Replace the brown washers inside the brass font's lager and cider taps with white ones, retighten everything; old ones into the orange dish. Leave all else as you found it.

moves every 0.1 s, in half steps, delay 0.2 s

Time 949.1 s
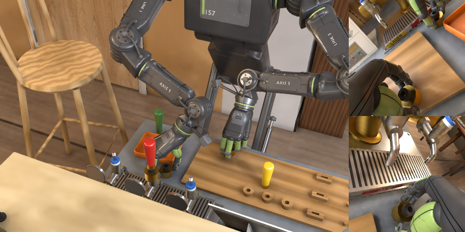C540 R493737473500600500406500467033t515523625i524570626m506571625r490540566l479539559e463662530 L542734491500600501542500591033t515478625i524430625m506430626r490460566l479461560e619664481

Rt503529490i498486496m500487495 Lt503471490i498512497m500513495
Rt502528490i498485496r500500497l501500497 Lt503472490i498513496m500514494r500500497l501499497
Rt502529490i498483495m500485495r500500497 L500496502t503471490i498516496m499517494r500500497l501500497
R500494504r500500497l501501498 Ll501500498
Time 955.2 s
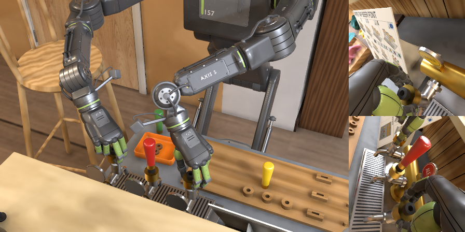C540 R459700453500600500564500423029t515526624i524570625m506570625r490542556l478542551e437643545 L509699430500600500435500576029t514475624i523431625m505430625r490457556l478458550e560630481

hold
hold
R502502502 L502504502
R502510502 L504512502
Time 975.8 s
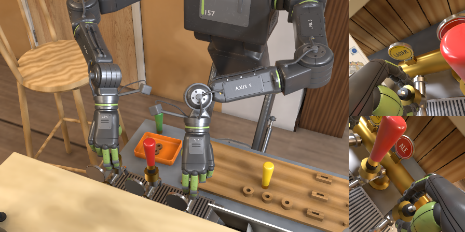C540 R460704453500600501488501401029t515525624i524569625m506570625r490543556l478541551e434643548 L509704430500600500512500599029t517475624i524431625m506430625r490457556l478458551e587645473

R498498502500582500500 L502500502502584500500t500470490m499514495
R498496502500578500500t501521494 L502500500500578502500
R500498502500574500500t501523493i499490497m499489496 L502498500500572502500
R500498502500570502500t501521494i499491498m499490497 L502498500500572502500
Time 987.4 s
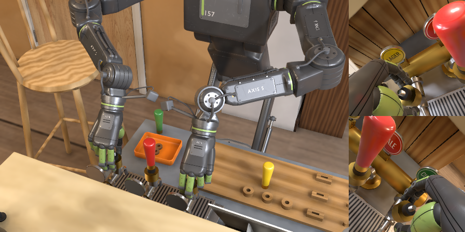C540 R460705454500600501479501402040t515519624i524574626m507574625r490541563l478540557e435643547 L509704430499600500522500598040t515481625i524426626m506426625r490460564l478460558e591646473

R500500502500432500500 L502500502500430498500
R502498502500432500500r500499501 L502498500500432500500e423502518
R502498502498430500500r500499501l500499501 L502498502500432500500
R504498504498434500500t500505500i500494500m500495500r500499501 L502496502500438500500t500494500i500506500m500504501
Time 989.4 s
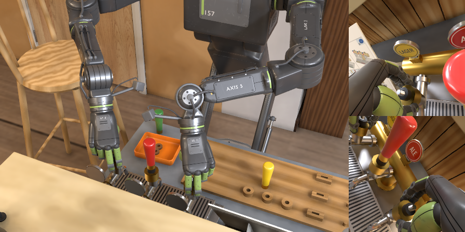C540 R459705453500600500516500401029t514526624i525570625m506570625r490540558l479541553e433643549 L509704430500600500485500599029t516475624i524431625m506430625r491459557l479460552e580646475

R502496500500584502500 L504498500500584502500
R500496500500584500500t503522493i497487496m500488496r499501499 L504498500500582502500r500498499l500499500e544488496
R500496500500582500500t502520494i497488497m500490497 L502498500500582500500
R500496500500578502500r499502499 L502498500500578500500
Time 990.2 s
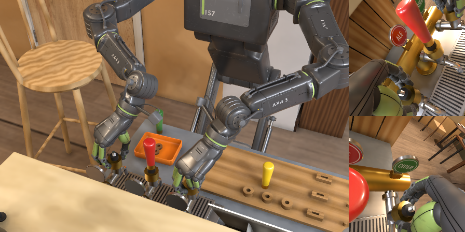C540 R460705453500600500411500454030t515524624i524569625m506569625r490543555l478542551e447646536 L510704430501600500589499546029t516475624i524431625m506430625r490457556l478458551e599645473

R500496502500558500500t503523493 L500496500500560502500t500469488m500514495
R500496504500530502500t504523493i498489497 L500496502500532502500
Rt502513497i499494499m500494498 L498496502t499482495i499509498m500508498
Rt500501500i500499500m500499500 Lt500499500i500501500m500501500
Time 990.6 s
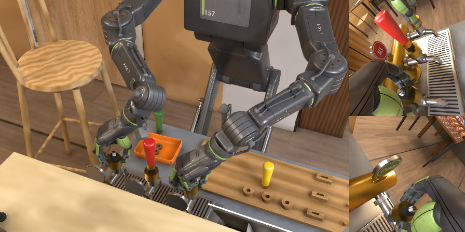C540 R460705453500600500400500499029t514524624i524569625m506569625r490543556l478542551e461647527 L510704430500600500600500501029t516475624i524431625m506430625r490457556l478458551e593650474

R500496502500484500500t500498500i500502500m500502500 L498496502500486500500t500502500i500498500m500498500
R500496502500456500500t500496500i500504500m500504500e457492522 L500498502500456500500t500504500i499496500m500496500e528484497
R500498504500436498500t500496500i500504500m500504500 L500498502500434500500t500505500i499495500m500495500r500501502l500501501
R500498506500430498500 L500496504500432500500t499504500i499496500r500502504l500502503
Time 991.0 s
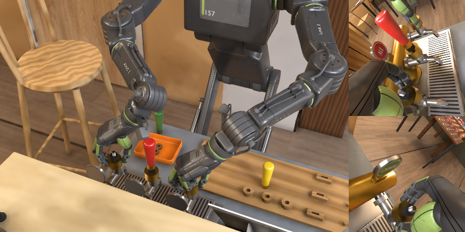C540 R460704453499600500400499491034t515522624i524571626m506571626r490543556l478542551e461647527 L510704430500600500600500509034t516478625i525429626m506429625r490457556l478458551e593650474

R500498504498432500500r500499502l500499501 L498496504500432500500t499502500i500499500m500499500r500503505l501502506
R498498502498432500500r500498504l501498503e450492540 L498498504500430500500t499500500m500501500r500501506l500501504e496488498
R500500502500428498500i499500500r500497505l501498506 L500498504500426500500l500500502
R500498502500422498500t501500500r500499506 L500498502500420500500r500499503l500500502
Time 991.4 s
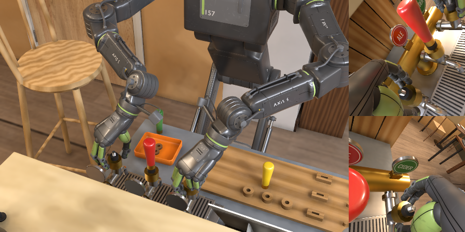C540 R460704453499600500418499443040t514519624i524574626m506574626r490542557l478541552e447645536 L510704430500600500582500557042t516482625i524425626m506425626r490459560l478460556e599644473

R500498504500420500500e460498542 L498496502500418500500t500499500r500500502
R500498504500418500500r500501503l500500502e468488534 L500498502500418500500r500500502
R500498502500418498500r500500502l500500502 L500498500500418500500l501500501
R500498502500424498500r500500502 L500498500500422500500r500501501
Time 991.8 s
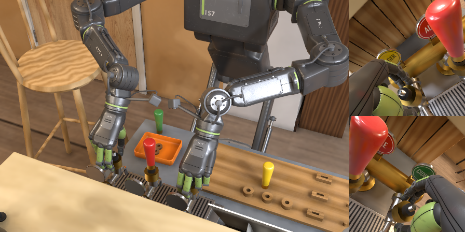C540 R460705453499600500464500407040t515519624i524574626m506574626r490541563l479540557e437644545 L509704430500600500536500593041t515481625i524425626m506426626r490459565l478460558e594644473

R500498502498428500500 L502500502500426498500
R500496502498432500500 L502498502500430498500l500501501e427502516
R502496502500430500500 L502498502500432500500
R504498502500428500500 L502496502500430500500
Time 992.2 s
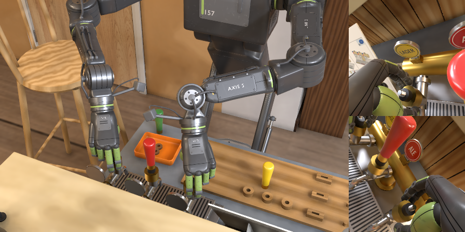C540 R459705453500600500520500402040t515519624i524574626m506574626r490541565l478539559e433644550 L509704430500600500479500598040t515481625i524425626m506426626r490460566l479460559e580645474

R504498502500434500500t500505500i500494500m500494500 L502498504500436500500t500494500i500506500m500505500
R504498502500462500500 L502498502500464500500
R504498502500488500500t500505500i500494500m500494500 L504498502500490500500i500506500m500505500
Rt500501500i500500499m500501499 L504498502i500502499m500501499
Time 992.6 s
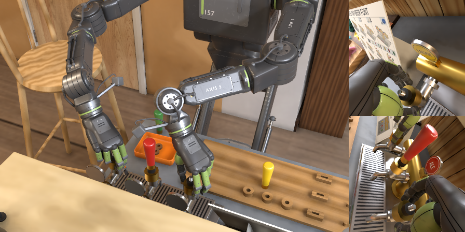C540 R459704453501600500563500422036t515521624i524572626m506572626r490541565l478539559e437649546 L509704430500600500436500577035t516478625i524428626m506428626r490460566l478461559e565646479

R502498504500508502500t500508499i499494499m500495498 L504498502500510500500t501485496i499506498m500506497r500500498l501500499
R502498504500534502500t501520495i499488497m500489496r500500497l501500498e483484517 L502498502500534500500t502473492i498512497m500512496r500500497l501500497
R502496504500558502500t503530490i498483495m500483494 L502498502500558500500t502468489i498515496m500515495r500500497e553488477
R500498502500568500500r500500497l501500497 L504496502500568500500t502470489i498515496r500500497l501500497
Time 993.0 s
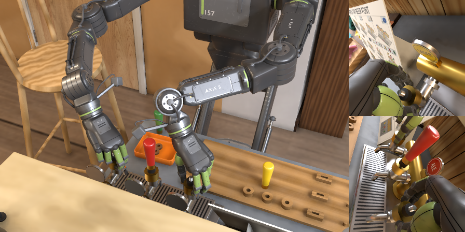C540 R459705453500600500563500422033t515523624i524570625m506571625r490541565l478539559e438650545 L509704430500600500437500578032t516477625i524430625m506430625r490460565l479461559e565646479

R502498502500570500500m499483494r500500497 L504496502500570500500t502469489i498516496m500515495r500500497
R502498504500572502500l500500498e500500500 L504498500500570500500r500500497l500500498
R502498502500576502500t504528490r500500497l500500498e508522494 L504498500500574502500r500500497l500500498
R500496502500580500500i498484495l500501498 L502498500500578502500
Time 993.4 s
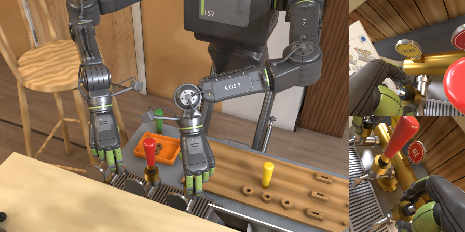C540 R460705453500600501514501401029t514525624i524569625m506570625r490541561l479540556e433643549 L509704430500600500487500599029t517475624i524431625m506430625r490460561l479461555e578644475

R502496502500582500500t504528490r500501497l500501498 L502498502500582500500t501469489r500499498l500499498
R502496502500582500500 L502498500500582500500e552496499
R502496502500576502500r500501498l500501498 L502496500500576502500t501471490i498515496m499514495r499499498
R502496502500558502500 L502496500500558502500
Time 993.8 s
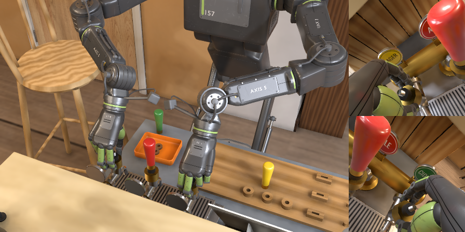C540 R460705453500600500456500410029t515525624i525569625m505569625r490541558l478541553e436646546 L509704430501600500544500590029t517475624i524431626m507431625r491460558l479460553e592644473

R500496502500530500500 L502496500500528502500t500471490i498514496r500499499l500499499
Rt505528490r499501499l500501499
hold
L500496500t499472490m500513495r499499499l500499499
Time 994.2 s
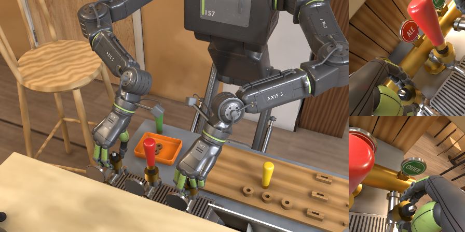C540 R460705453500600500428500431029t513525624i525568625m505569625r490542557l478541552e443647540 L509704430500600500572500570029t517475625i524431626m506431625r490459557l478459552e598644473

R500496504500514500500 L500496500500514500500
R500496502500540500500t507528490i496484495 L500496502500542500500
R500496502500560500500 L502496502500562500500
R500496502500568502500 L502496500500568500500t499471490r500499500
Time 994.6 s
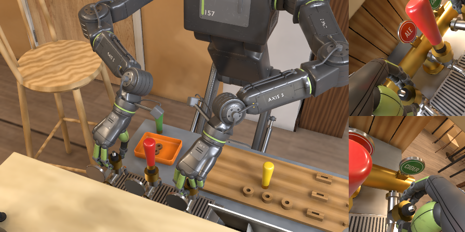C540 R460705453500600500423500437028t514525624i525568625m505569625r490542556l478542551e443647539 L509704430500600500577500563029t517475624i524431626m506431625r490458556l478458551e599644473

R500496502500570502500e568502453 L502496502500570500500
R500496504500570500500 L500496502500570502500t497470489i498516495
R500496504500568500500t509529489 L500496502500566502500
R500496506500544500500t512529489m500485494 L500496504500544500500
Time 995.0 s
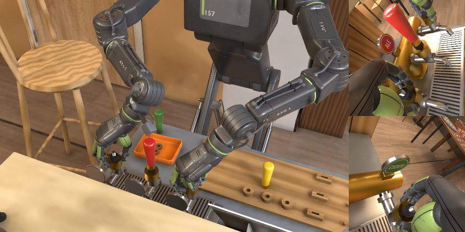C540 R460705453500600500402500482029t511525624i524568625m505569625r490542556l478542551e455648531 L510704430500600500598499518029t520475624i524430626m506431625r490457556l478458551e597648473

R502496506500518500500 L500496504498518500500t492470488
R502496506500504500500 Lt490470488i498517495
Rt515529490 L500496504500502500500
hold
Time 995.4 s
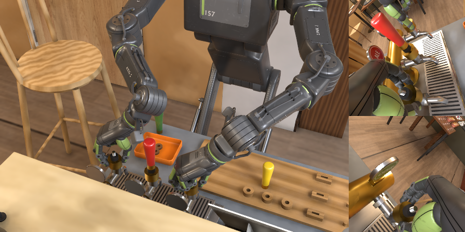C540 R460705453500600500400500508028t509525623i525567625m506569625r490542556l478542551e465649526 L510704429500600500600500493028t522475624i524431625m505432625r490457556l478458551e590651474

L500496506
Rt516529490 Lt493470489
Rt513524493i497488497m500487496 Lt495476493i498514497m501510497
Rt505509498i499495499m500495498 Lt497491498i499505499m500504499
R500496506t499499500i500501500m500501500 Lt500501500i500499500m500499500
Rt499497500i500503500m500503500 Lt500503500i500497500m500497500
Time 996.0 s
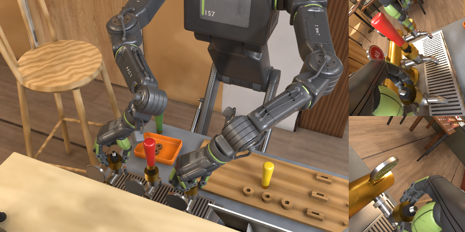C540 R460705453500600500400500507029t511525623i525568625m506570625r490542556l478542551e465649526 L510704429500600500600500493029t518475624i525430626m505432625r490457556l478458551e590651474

R500494504t500496500i499504500m500505500 L500494506t500504500i500495500m500495500
R500482504t503491500i499510500m500509500r500498503l500500502 L500482504t499509500i499491500m501490500r500501504l500501501
R502466502t504492501i499508500m500506500r500498506l501498504 L500466502t498507500i499494500m501491500l501502505
R500450502t504496501r501498506l501497506 L502450502m501496500r500503504l500501504
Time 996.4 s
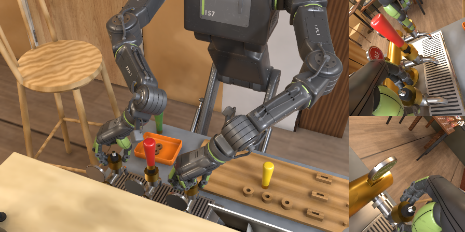C540 R460704453500600500400500508034t510522624i525570625m506572626r490542556l478542551e465649526 L510704430500600500600500492034t518478624i525428626m505429625r490457556l478458551e590651474

R502440504t502502501i499498500m500498500r500500502l500499503 L502440504t498499500i499502500m501502500r500501505l501502504e500466496
R505452516500494500500t501503500r500500502l500500502 L512442509500494500500r500501505l501501504
R511472529500486500500t501502500r500500502l500500502e463484516 L525452515500486500500t499498500m500502500r500500504l501501504
R518496547500478500500 L543464522500476498500l500500502
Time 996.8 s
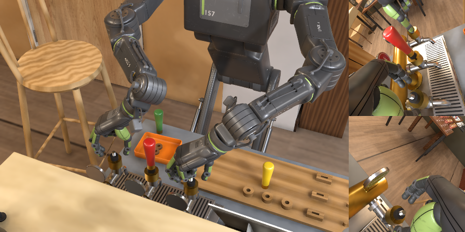C540 R460695453500600500400500508048t514515625i524578625m506578626r490540562l478540556e464644526 L510694430500600500600500492048t516485624i524422626m506422625r490460561l478460555e591645473

R525512563500468500500r500500502 L555470529500466500500r500500501l500500501
R528522574500464500500r500500502l501500501e434512547 L559484531500464500500
R528522576500464500500r500500502e440496547 L558496533500464500500
R530522574502462498500e448498545 L559510531502462500500
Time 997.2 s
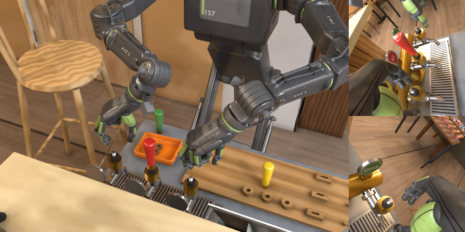C540 R463693462500600500400500491044t515517625i524576625m506577626r490540564l478540558e452644532 L518686434500600500600500510045t515483624i523423626m506423625r490460565l478461559e606640473

R530522574502462498500l500499501e456502542 L557522529502462500500
R530524574502462500500 L557530531502462500500
R530522574500462500500 L557532531500464500500
R530522574500464498500 L557532531500464500500
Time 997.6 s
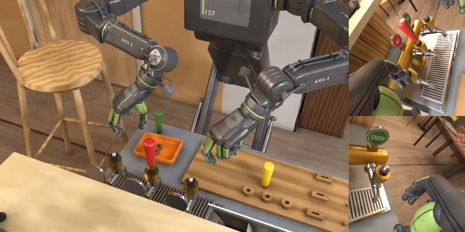C540 R470698478500600500407500464044t515517625i524576625m506577626r490540566l479539559e440644542 L531688440500600500593500537045t515483624i523423626m506423625r490460566l478461559e623639478

R528522574502464498500 L557534531502462500500
R528522572502462500500e472502539 L557534529502462498500
R530522574500462500500 L557534529500462498500
R530522574500462500500 L555532529500464500500
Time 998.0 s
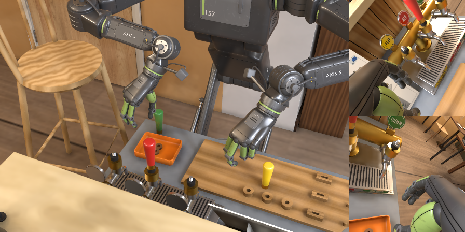C540 R476703494500600500421500439044t515517625i524576625m506577626r490540566l479539560e432646552 L544696447499600500579501562045t515483624i523423626m506423625r490460566l478461559e636641484

R528524574500464500500 L557534529500464500500
R527520567500466500500 L553530527500466500500
R525518561502468498500 L547528524500468500500
R518514545502478498500 L533520518502476498500
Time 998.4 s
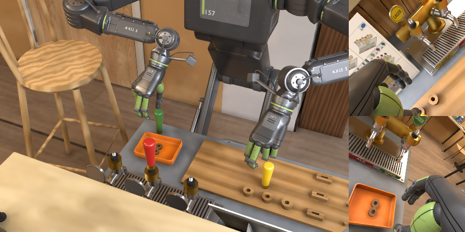C540 R482708508499600500439499421044t515517625i524576625m506577626r490540566l479539560e427648560 L555703452499600500561500579045t515483624i523423626m506423625r490460566l478461559e645643490

R511508529500486500500 L521512511502486498500
R503502514 L510504506500494500500
R502500506
hold
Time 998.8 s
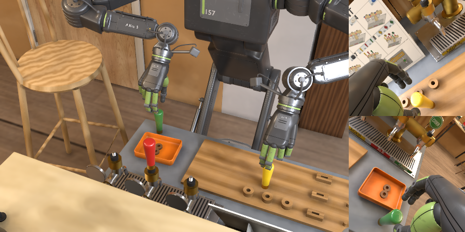C540 R487712520500600500457500410044t515517625i524576625m506577626r490540566l479539560e425651565 L564709457500600500543500590045t515483624i523423626m506423625r490460566l478461559e649645494

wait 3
R500498500
R498500498 L500498500
hold
hold
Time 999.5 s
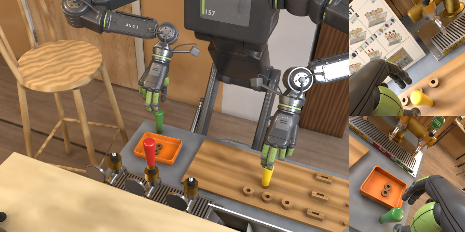C540 R487712521500600500458500409044t515517625i524576625m506577626r490540566l479539560e425651565 L564709457499600500542500591045t515483624i523423626m506423625r490460566l478461559e649645494

hold
R500508504 L498508500
R500522504 L498522500
R498534502 L498534500
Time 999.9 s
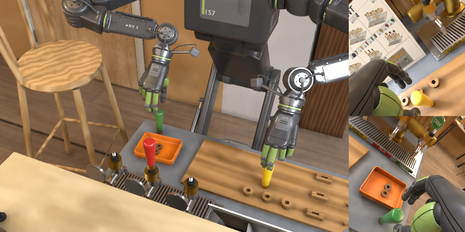C540 R487712520500600500458500409044t515517625i524576625m506577626r490540566l479539560e425651565 L564709457499600500542500591045t515483624i523423626m506423625r490460566l478461559e649645494

R498540502 L498540502e488508491
R500534502 L500534502
R500524502t500506500i500494500m500493500 L500522502t500494500i500507500m500506500
R500510502500498500500t500512500i500488500m500487500 L500510502t500488500i500513500m500512500
